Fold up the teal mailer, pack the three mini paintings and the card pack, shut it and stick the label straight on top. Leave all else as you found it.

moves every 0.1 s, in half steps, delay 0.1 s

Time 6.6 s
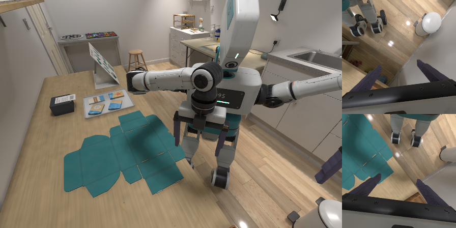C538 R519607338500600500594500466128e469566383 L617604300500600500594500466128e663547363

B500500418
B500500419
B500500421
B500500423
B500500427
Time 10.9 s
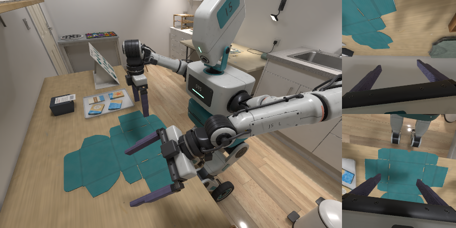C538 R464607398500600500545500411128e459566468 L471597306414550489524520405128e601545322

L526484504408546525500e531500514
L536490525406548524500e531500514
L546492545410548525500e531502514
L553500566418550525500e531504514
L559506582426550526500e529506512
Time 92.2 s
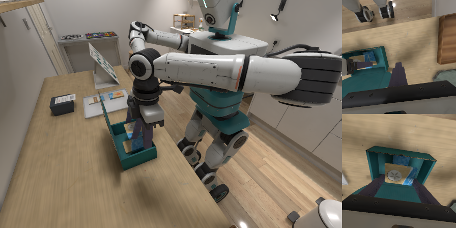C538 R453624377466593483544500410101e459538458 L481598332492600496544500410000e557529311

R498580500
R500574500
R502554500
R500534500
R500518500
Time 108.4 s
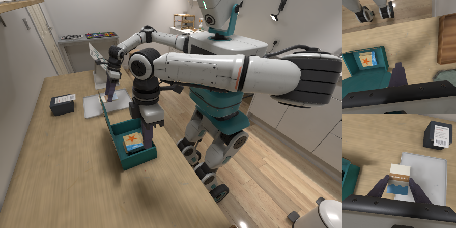C538 R407623444467593482453500588072e461551523 L481598332492600496544500410000e557529311

R594488416e478480448
R594488414e477480436
R592486416500502500500
R592486416
R589488413
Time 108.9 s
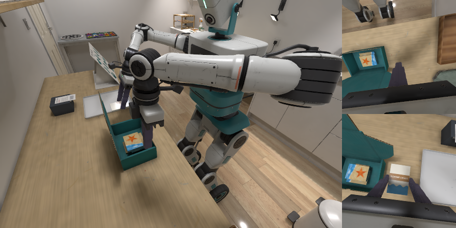C538 R433619421466593483454499589072e455546507 L481598332492600496544500410000e557529311

R573498406
R552508398498502498500e497494384
R533518387
R521524384
R514524399
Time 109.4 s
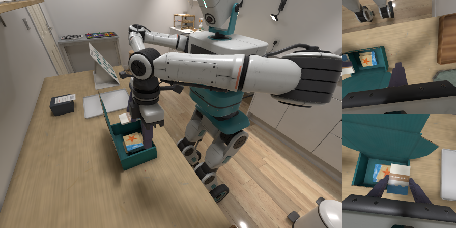C538 R451619394467593484455500589072e453544476 L481598332492600496544500410000e557529311

R510518423
R505508457
hold
hold
R498500502500500500500
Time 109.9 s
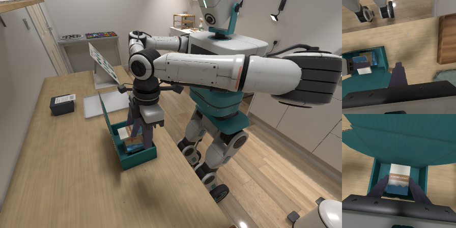C538 R453624377467593483455500589072e456548460 L481598332492600496544500410000e557529311

R498508500
R500544496
R502576496
R502568498
R500538498
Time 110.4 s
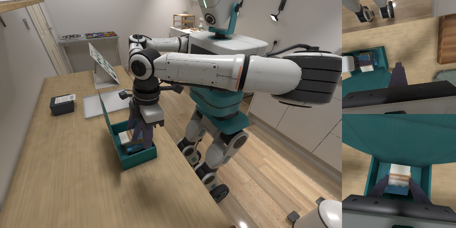C538 R453632376467593483455500589072e456553458 L481598332492600496544500410000e557529311

R500518500
R500512500500500500518
hold
hold
hold
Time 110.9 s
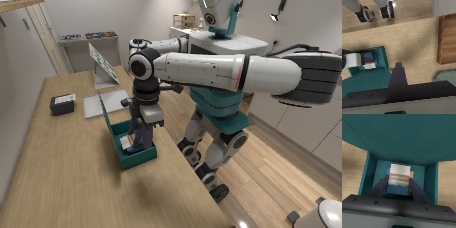C538 R453639376467593483455500589082e457556457 L481598332492600496544500410000e557529311

hold
hold
R500468500e500474502 L492494503503466512510
R500436500 L484490503508434525508
R500434502502496502500 L482486503510422529500
R500452504504490502496 L482486503512422529509
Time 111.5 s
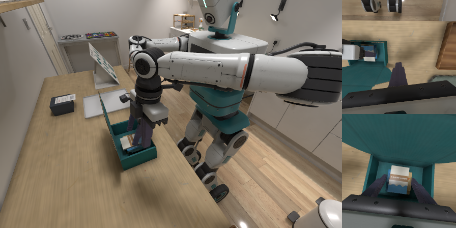C538 R453632376466593483455500589090e457551458 L479597333484599496564507424000e560528310

R497468508510474505500 L480486504520424526500e532496493
R497480512517460509492 L482488505530426528500e535502491
R495488516517454509500 L482486505534428529505
R495492518517452509497 L482486503536430527507
R495494518517452509500 L480486504542432525500
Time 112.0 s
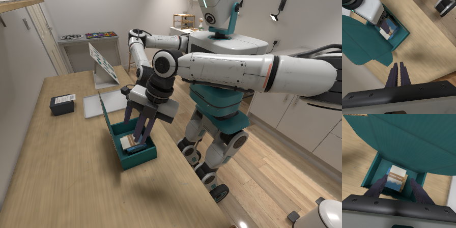C538 R453623379466592483433488573082e456545461 L474593334461592497592538489011e569529307

R495496516519452509497 L482488503548436522503
R497496516519452511500 L482488503554440520500
R495496516517452511496 L482486503558442517500e533520491
R495496516517452509500 L482488505559444513500
R495496516519454509497 L482488505563446511505
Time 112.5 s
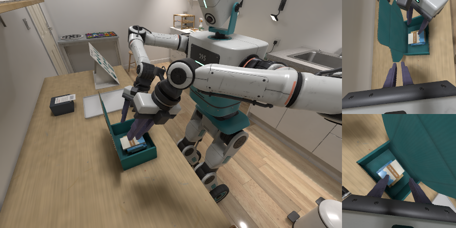C538 R452622383465592482410472532072e455542466 L469590335443581508568542560016e578535304

R497496516519454511500 L482488503567450507500
R497496516519452511496e501482514 L484488501570454502500
R495496518517452509500e501482516 L482488503572456500500
R495496516517454509497 L482488503572458500504
R497496516519454511500 L484488503572464492500
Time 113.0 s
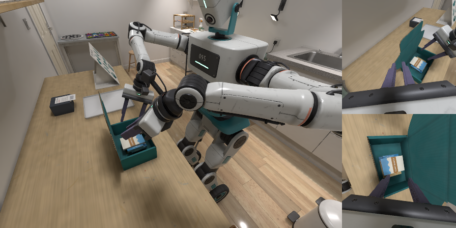C538 R450621388465592482409462484065e455539470 L464586336431567526528491596021e584542302

R497496516519452511497 L484488503575470484503
R495496516519452509500 L484488505577474482500
R495498516519454509496 L484488505575474480500
R495496516519454511500 L484488503574476476500e482516497
R495496516519454511497 L484490503574480472504e478510500
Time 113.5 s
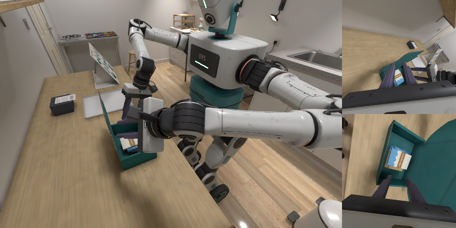C538 R449620392464592482430461440055e455536474 L460583337428551547495428569028e583548301

R497496516519452511500 L484490503574484466500
R497496516519452511496 L484488505573488462500
R495494516519454511500e501484514 L484486505573490462500
R495496516519454509497e503484514 L484488503571492460505
R495496518519454509500 L484490503569496454500
